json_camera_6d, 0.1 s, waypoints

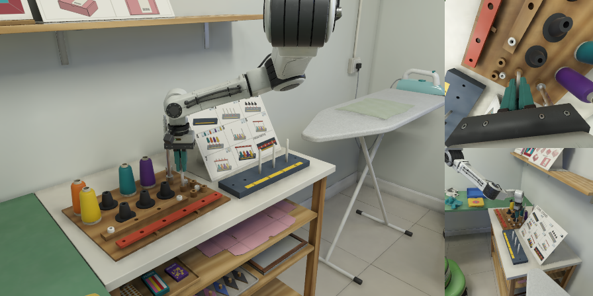R -137 63 1176, 2 93 37, -100 0 6, 9. Base. Camera 1396, -2 -93 -38
{"arm": {"position": [-0.137, 0.063, 1.176], "rotation": [-0.056, 0.374, -0.926, -0.998, -0.001, 0.060], "gripper": 0.009}, "base": [0.000, 0.000, 0.000]}

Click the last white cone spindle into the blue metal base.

{"arm": {"position": [-0.131, 0.031, 1.164], "rotation": [-0.059, 0.374, -0.926, -0.998, 0.000, 0.063], "gripper": 0.000}, "base": [0.000, 0.000, 0.000]}
